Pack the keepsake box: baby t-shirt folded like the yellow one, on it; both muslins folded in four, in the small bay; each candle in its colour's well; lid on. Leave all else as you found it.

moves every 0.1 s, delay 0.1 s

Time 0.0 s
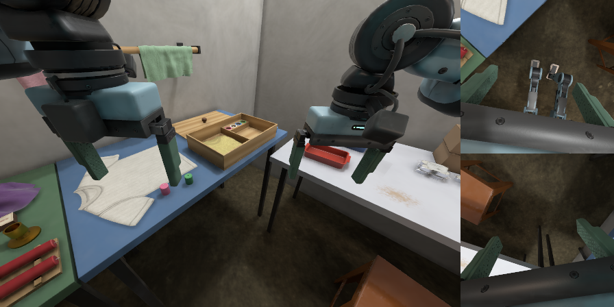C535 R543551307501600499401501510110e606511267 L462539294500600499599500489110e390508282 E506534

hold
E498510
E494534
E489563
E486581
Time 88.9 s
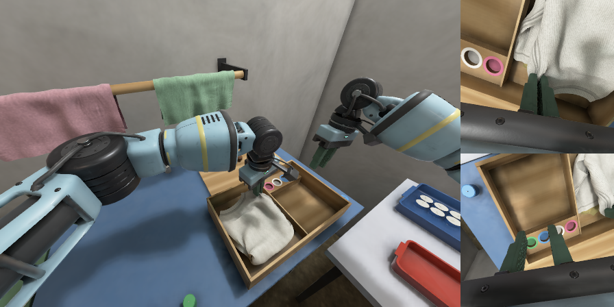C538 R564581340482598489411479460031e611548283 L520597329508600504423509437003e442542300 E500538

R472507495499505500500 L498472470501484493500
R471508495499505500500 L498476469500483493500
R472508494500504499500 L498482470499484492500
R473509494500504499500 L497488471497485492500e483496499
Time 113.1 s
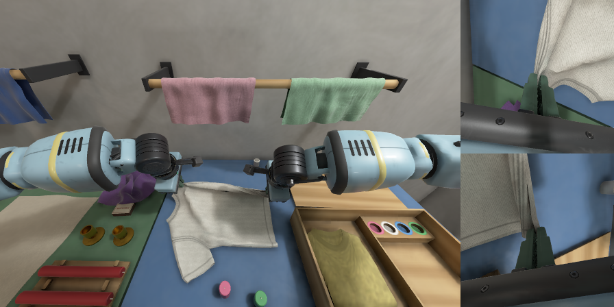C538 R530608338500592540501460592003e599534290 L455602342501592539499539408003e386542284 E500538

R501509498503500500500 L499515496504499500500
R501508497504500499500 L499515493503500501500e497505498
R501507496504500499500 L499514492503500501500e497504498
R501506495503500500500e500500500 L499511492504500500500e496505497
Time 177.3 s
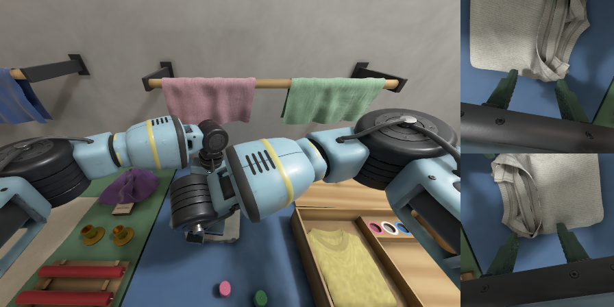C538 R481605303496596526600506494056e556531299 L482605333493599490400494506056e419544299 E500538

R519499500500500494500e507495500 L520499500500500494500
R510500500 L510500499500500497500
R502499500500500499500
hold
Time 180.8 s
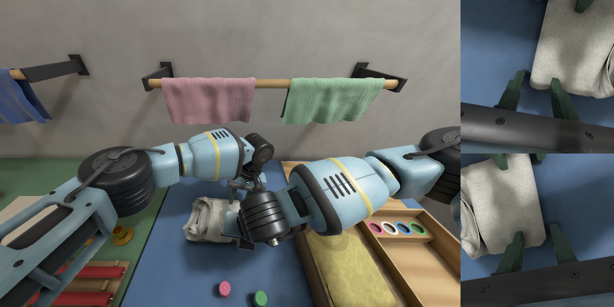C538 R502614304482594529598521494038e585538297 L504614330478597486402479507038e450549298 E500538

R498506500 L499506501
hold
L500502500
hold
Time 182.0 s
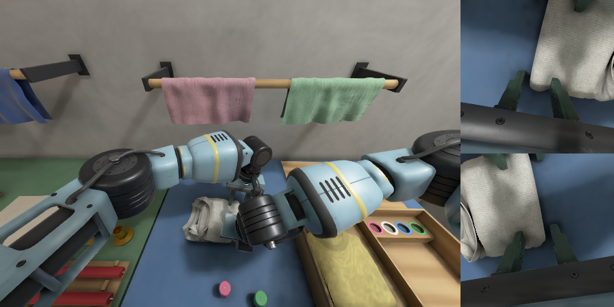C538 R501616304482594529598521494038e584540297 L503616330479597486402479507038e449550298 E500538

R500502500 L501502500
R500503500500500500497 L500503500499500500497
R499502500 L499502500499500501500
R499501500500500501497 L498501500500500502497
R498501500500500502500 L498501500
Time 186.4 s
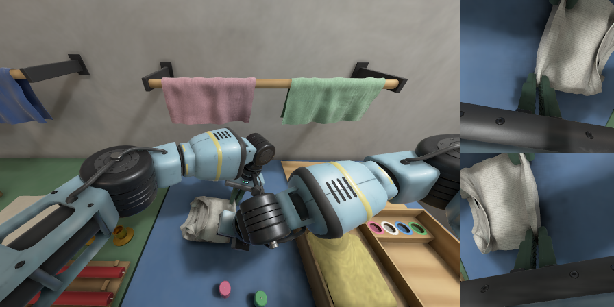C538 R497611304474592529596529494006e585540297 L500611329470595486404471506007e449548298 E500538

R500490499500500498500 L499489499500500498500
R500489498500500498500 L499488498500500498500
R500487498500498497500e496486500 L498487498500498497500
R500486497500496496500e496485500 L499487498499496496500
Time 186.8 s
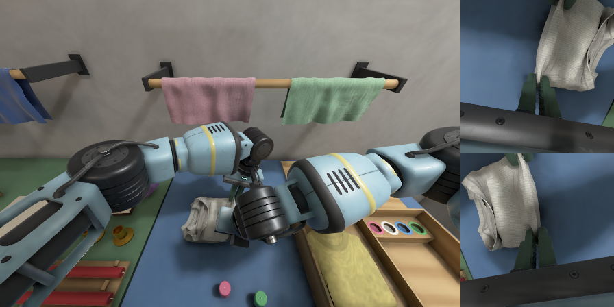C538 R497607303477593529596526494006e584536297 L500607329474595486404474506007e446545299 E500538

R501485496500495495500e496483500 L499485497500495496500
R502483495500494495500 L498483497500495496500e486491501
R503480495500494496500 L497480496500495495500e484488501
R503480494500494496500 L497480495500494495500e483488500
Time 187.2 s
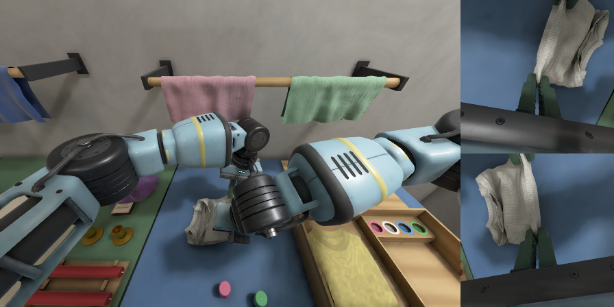C538 R498600302481594528598520501006e582530296 L499600327479597485402479500007e442542300 E500538

R504481494499494495500 L496481494500494495500
R505480495500494494500 L496479495500493495500
R505480496500493495500 L496481494500492495500
R505480497501490495500 L497481494501490495500
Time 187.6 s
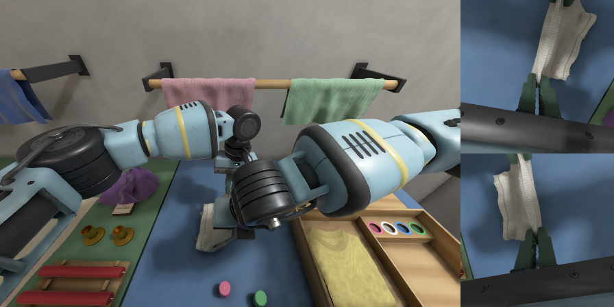C538 R499592300485595526599513510006e582523295 L497592326488598483401487490007e434539300 E500538

R506481498501487495500 L496481494501488495500
R507482498502486495500 L496481493501486495500
R507481498502485496500 L495482493502485496500
R508481498502485496500 L495481493502485496500
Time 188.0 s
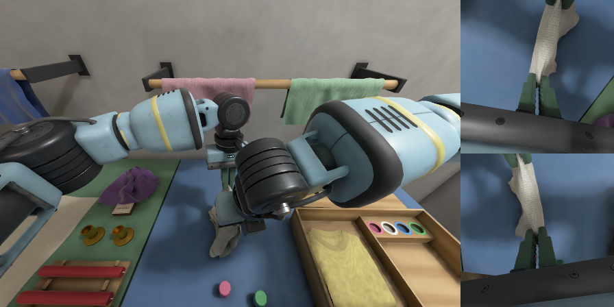C538 R502583299487596526595505530006e586517292 L495583322500599484405495470006e424535299 E500538

R509482499502485495500 L495481493502484495500e480490496
R509482499502484495500 L495482493502484495500e479490495
R509482499502484495500 L495483493501485495500e481491495
R509483499502484495500 L496483494501485496500
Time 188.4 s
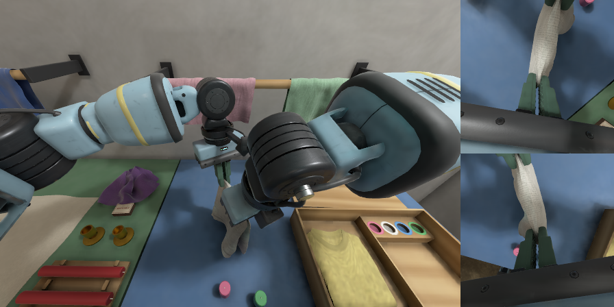C538 R506575298487596526586498551005e590514289 L493575319510599489414503449006e415531297 E500538

R508484501503484496500 L497484495503484496500
R507485502503483497500 L497485496504483496500
R507485504504483497500 L497485497504482497500
R508485506505483497500e512496492 L497485497504482497500
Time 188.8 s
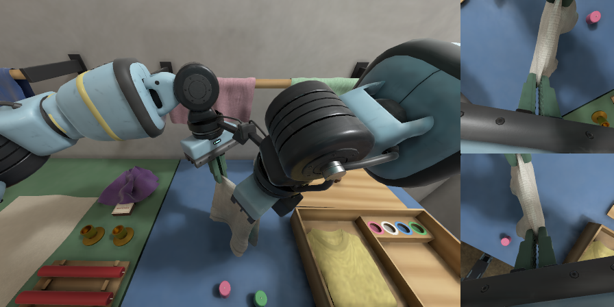C538 R509569298487596526573491568005e593512287 L492569317517598495427509432006e410529295 E500538

R508485509505482497500e513497492 L498485496504482497500
R508486511504482497500e513500493 L498485496504483497500
R508487512504483497500 L498486497504483498500
R507487513505483497500 L498487498504483498500
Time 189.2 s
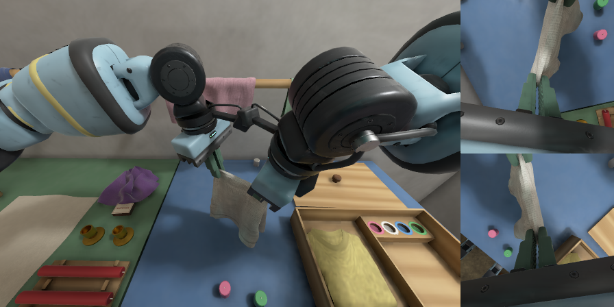C538 R513562303483594529549483585005e600512283 L491561316521598508451517415006e405523292 E500538

R506488514505483498500 L499489498504483497490
R505490514504483498500 L499490499504483497500e496486494
R503491513504483497500 L499491499504483498500e499486495
R502492512505484497500 L500491499504484498500e499489496
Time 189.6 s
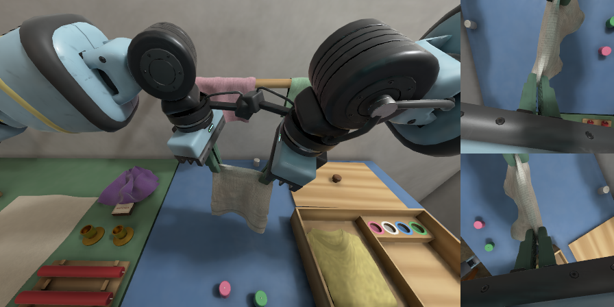C538 R515557308479593530529477593005e603513282 L490557315521596518471523407005e404519290 E500538

R502494512504485499500 L500493500504485499500
R501494512503485500500 L500494501503485500500
R501494513503486501500 L501495501503486500500
R500494512504487501500 L501495500503487500500
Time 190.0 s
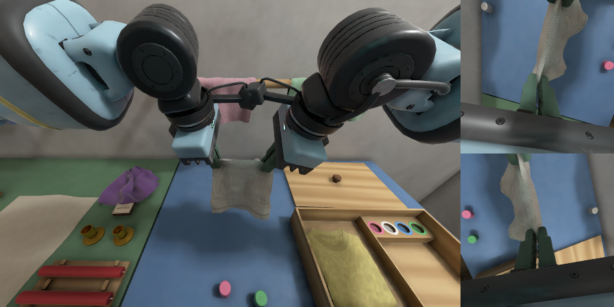C538 R515554314473592529504471595005e605516282 L490554315516594528496529404005e406514289 E500538

R500496512503487500500 L501495500503487501500
R500495512503487500500 L502495501503487501500
R501496512503488501500 L503496502502488500500
R501496512503489501500 L502496502502488500500
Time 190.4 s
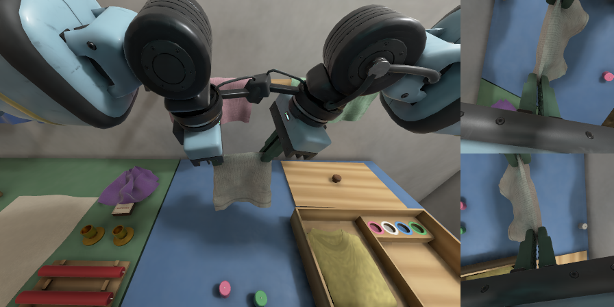C538 R516552318468590528488467594005e606519282 L491552315510593534512533406005e409511289 E500538

R500497511502489500500 L502497502503488500500
R500497511502489500500e500502501 L503497501503489500500e510489498
R501498511503490500500 L502497502502490500500
R501498510503490500500 L502498502502491501500
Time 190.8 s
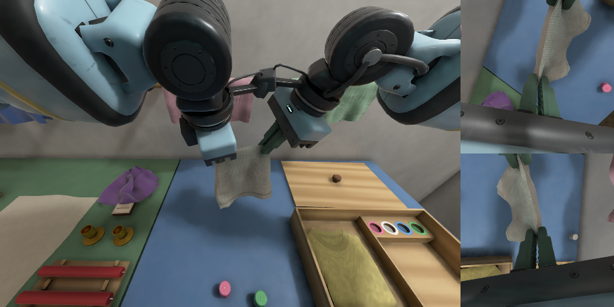C538 R516551323462589525473464589005e606521283 L492551316503592539528537411005e413508289 E500538

R500499510502491501500 L503499502502491501500
R500499510502491501500 L503498502502491500500
R500499509502492500500 L502499502502491500500
R500499508502493500500 L502500502501492500500
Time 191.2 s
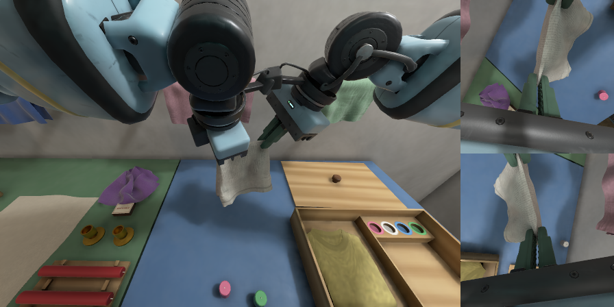C538 R516551328458588522461460583005e606523284 L493550317497591542539539417005e417505289 E500538

R500499505501495500500
hold
R500500500
hold
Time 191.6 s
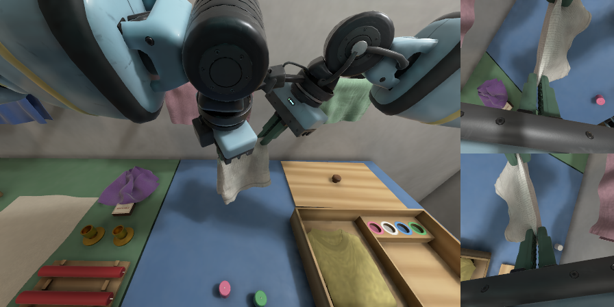C538 R516550330457588521455459579005e605524285 L494550317494590542544540420005e419505289 E500538

L500499500501499500500
hold
L500500500500500500500
hold
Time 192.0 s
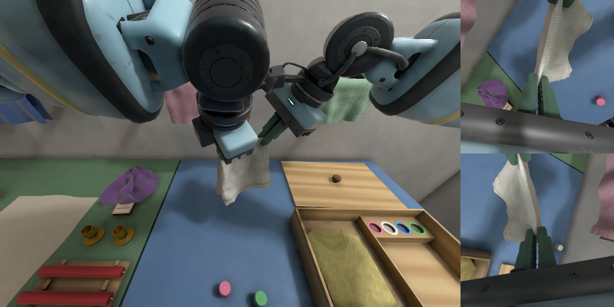C538 R516550330457588521455459579005e605524285 L494550317494590543545541420005e419504289 E500538

hold
hold
hold
hold
hold
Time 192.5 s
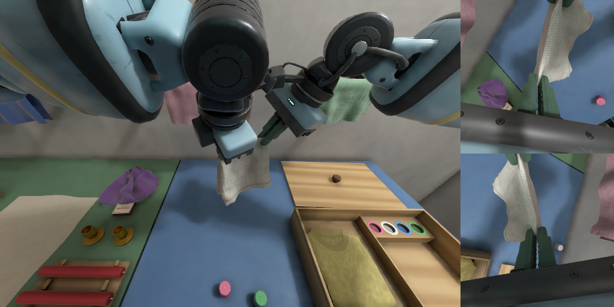C538 R516550330457588521455459580005e605524285 L494550317494590543545541420005e419505289 E500538

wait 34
B500500498
B500500489
B500500475
B500500461
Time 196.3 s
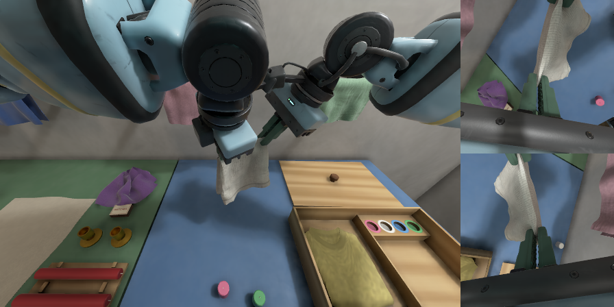C538 R516550330457588521455459580005e605524285 L494550317494590543545541420005e419505289 E500538

B500500448
B500500438
B500500431
B500500428
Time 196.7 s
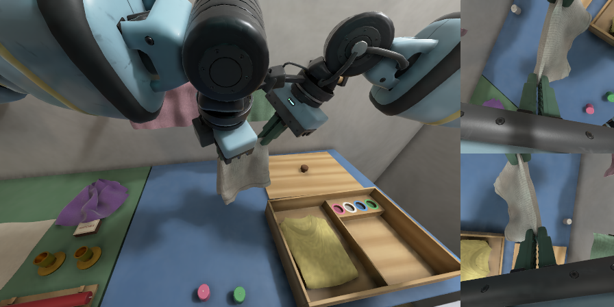C538 R516550330457588521455459579005e605524285 L494550317494590543545541420005e419505289 E500538

B500500427
B500500429
B500500435
B500500444
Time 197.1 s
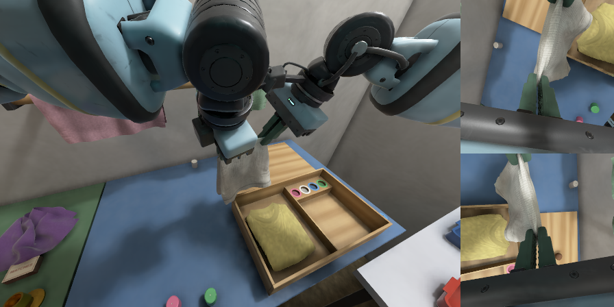C538 R516550330457588521455459579005e605524285 L494550317494590543545541420005e419504289 E500538

B500500455
B500500468
B500500483
hold
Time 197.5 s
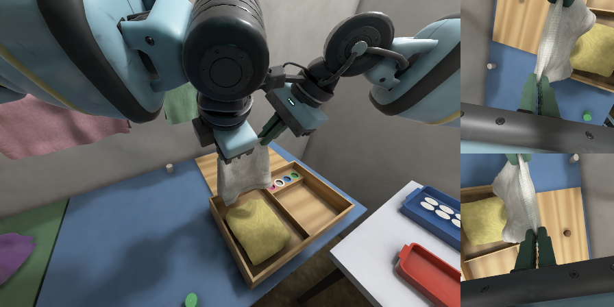C538 R516550330457588521455459579005e605524285 L494550317494590543545541421005e419504289 E500538

hold
hold
hold
hold
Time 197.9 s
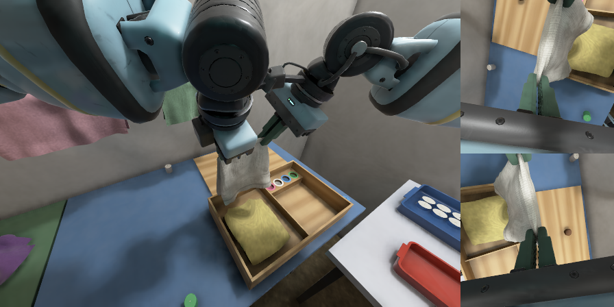C538 R516550330457588520455459579005e605524285 L494550317494590543545541420005e419504289 E500538

hold
R499500506 L499500506
R498501512 L498500512
R497502516501500500500 L497501516501500501500
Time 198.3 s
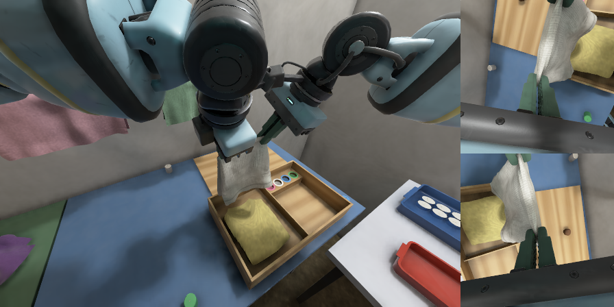C538 R516550332457588521455459579005e605524285 L493550319494590543545541420005e419505289 E500538

R497502517501500501500 L496502516
R497501516501500501500 L496503516501500501500
R496502517502500501500 L496503517
R495503518 L495503517501499501500
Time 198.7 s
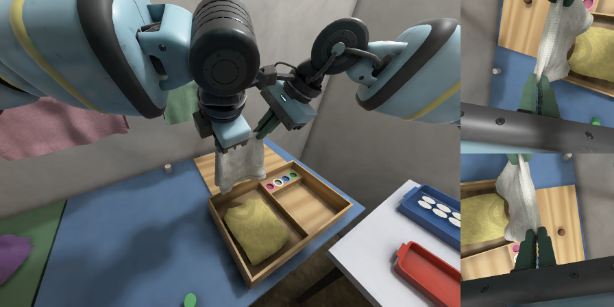C538 R514551338456587521455458579005e601525287 L492551326493590544545542421005e419507290 E500538

R494505518 L494504517502499501500
R493505517501500501500 L492505517
R491506517 L490506518
R490508519502500501500 L488509519501500501500e494505501
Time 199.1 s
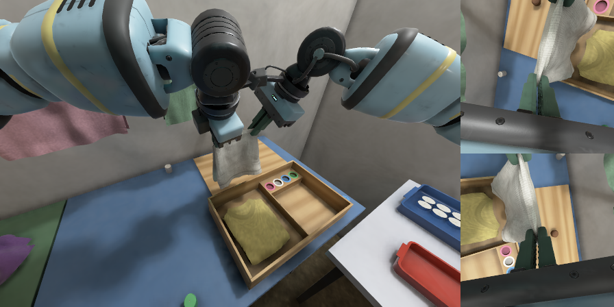C538 R511553346455586522455456578005e597527290 L489553334492589545545544422005e418509291 E500538

R488511521 L488512520502500501500e494505501
R489513521 L489513520502500501500
R490516519502500501500 L489516518
R492519514 L492518513501501501500
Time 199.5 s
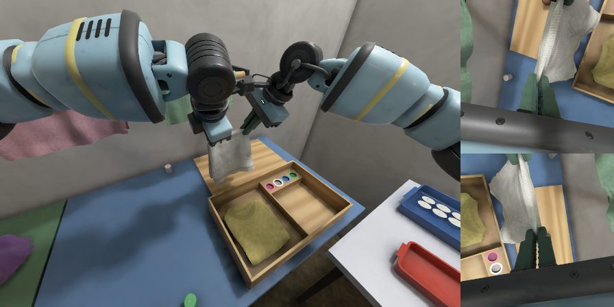C538 R506558355454586524455455577005e590529294 L484558342491588547545546423005e416512291 E500538

R495520508 L496520507
R499523502501501500500 L499524501501500500500
R502526498 L501527497
R504524495 L504524494e503507503
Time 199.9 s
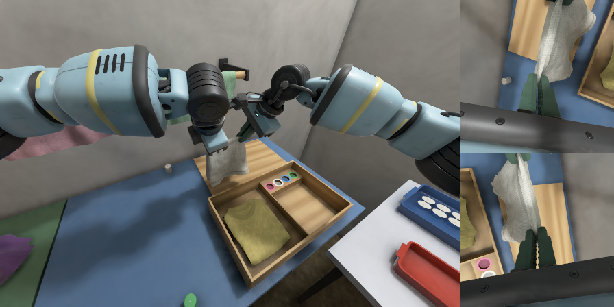C538 R505568357454585526456453576005e588534295 L482568345491587548544547423005e414517293 E500538

R506519491e512506496 L506518491
R510513484499500500500 L510511483
R513508477 L514508476499500500500
R515508474499500499500 L516507474
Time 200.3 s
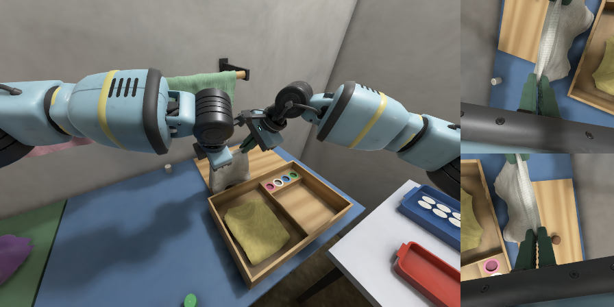C538 R508575352454585525456453577005e594537293 L486575339491587548544547424005e415519294 E500538

R515507474498500499500 L515507474498500499500
R515507475498500499500 L514508475
R514508476498500499500 L514508475498500499500
R514509476498500499500 L514509476498500499500
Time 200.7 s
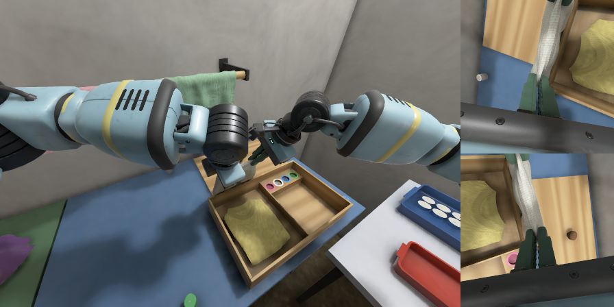C538 R515579340455586523455456578005e605539287 L493579327492589546545544423005e421520295 E500538

R513510477498500499500 L513510477498501499500e511502502
R512512480498500499500 L512513479497501499500e511502502
R511515481497500498500 L511515481497500499500
R510518482497500498500 L511518483497500499500
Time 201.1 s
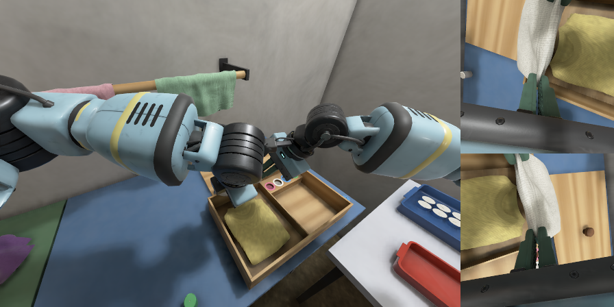C538 R520583332456587521455458579005e611540284 L498583318493590543545541421005e424521296 E500538

R510520483497500498500 L510519483497500498500
R510518484496500498500e510503492 L510519483497500498500
R510518483496500498500 L509518483497500498500
R510517484496500498500 L509517483496501498500
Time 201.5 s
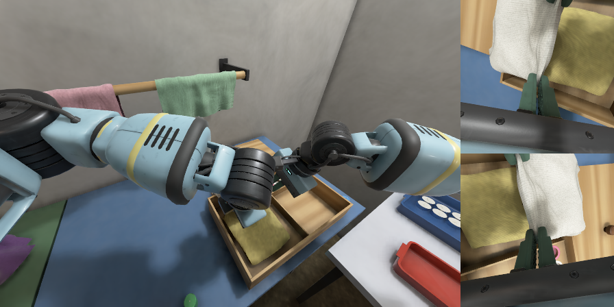C538 R524591324458589517453463581005e615543280 L502591311495592539547537420005e428526298 E500538

R509517484496500498500 L509516484496501498500
R509515485496500498500 L509516485496500498500
R509515484496500498500 L509515485496500498500
R510513484496500497500 L509513484496500497500
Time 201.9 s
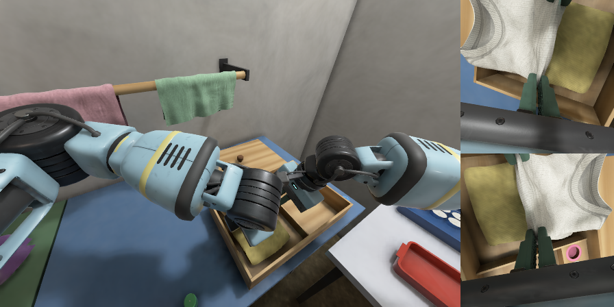C538 R528598317461591512452469582005e618545277 L506598304498594534548531418005e431531299 E500538

R510511485496500497500 L509511484496500497500
R508510485495500497500 L509510484495500497500e506507501
R508510485495500497500e504500496 L509509485495500498500e507505501
R509509485495500497500 L508508486495500498500
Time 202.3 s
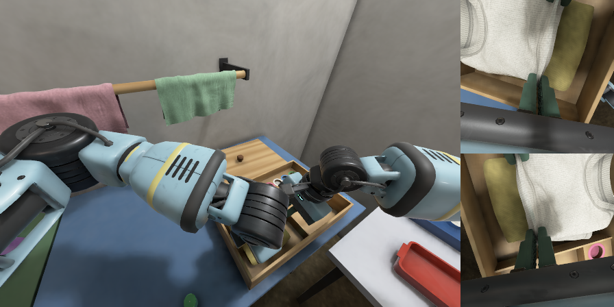C538 R532602310465594505451477584005e621546274 L510602297502596528549523416005e434534299 E500538

R508507487495500498500 L509507487495500497500
R508509487495500498500 L508509487495500497500
R507507488495500497500 L507507488495500497500
R507506488495500497500 L506506488495501497500
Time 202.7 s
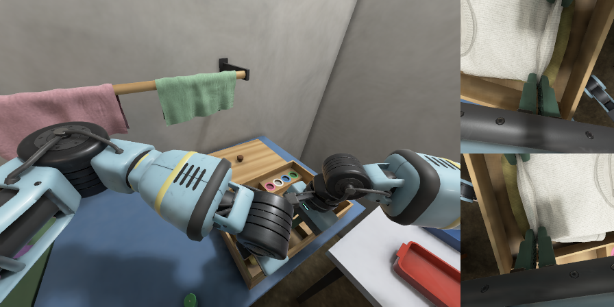C538 R536606305468595499450484585005e622547273 L513606292505598521550516415005e436538300 E500538

R506505489496500497500 L506505489496501498500
R504504494 L504503493498500499500
R501502498
hold
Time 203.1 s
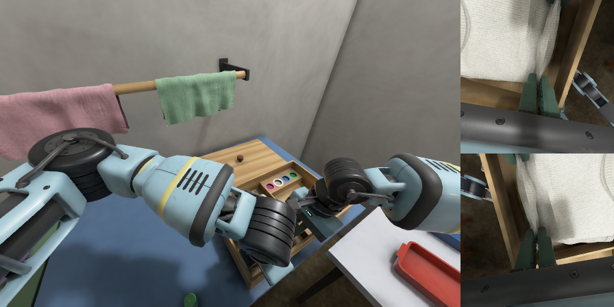C538 R537608301471596495450489586005e623547272 L515608288508598517550511414005e437541300 E500538

R500500500 L499501500
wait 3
R500500500499500500500 L500501501499500500510
R499500501499500500510 L499500502499500500506
R499500502499500500506
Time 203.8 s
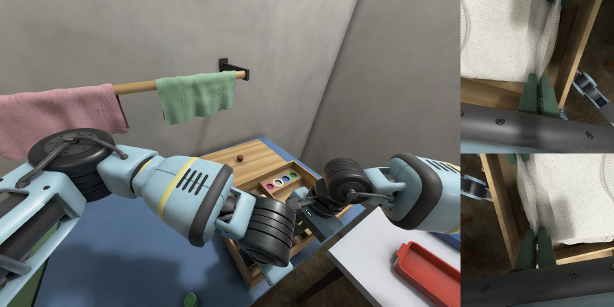C538 R537608301471596495450490586005e623547272 L515608288508598517550510414013e437541300 E500538

R499500502499500499509 L499499502500500499503
R499499502 L499499502
R498498502500500500512 L498498502499500499509
R498496503500500500500 L499497502
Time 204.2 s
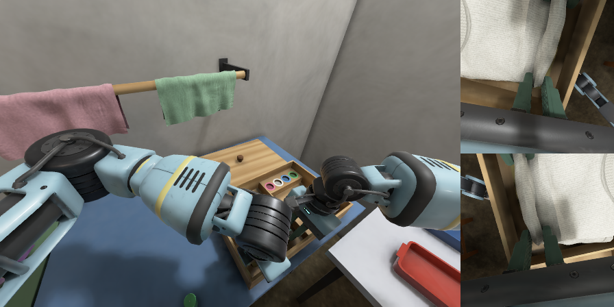C538 R537607302472596494450491586024e622547273 L515607289509598516550510414024e435541300 E500538

R499495503500500500504 L499495503499500500504
R499490502 L499490503
R499485502500500500505 L499485502500500500505
R500480502501501499500 L498479502501501501500
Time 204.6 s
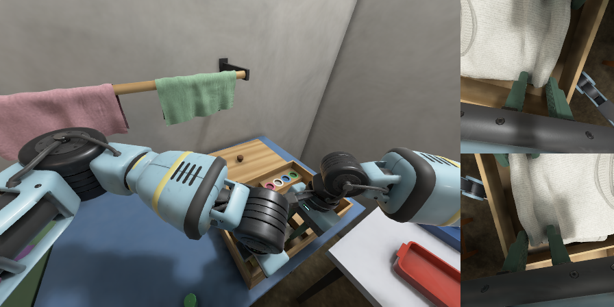C538 R536605303472596494450491586028e622546274 L514605290509598515550508414028e434540300 E500538

R502475502502503498504e501485499 L498474503501503502504
R506468503504505498500e504480495 L498468503501504503500
R509462505505506497504 L497463504502505503505
R512461506505508496500 L497461505503507504500
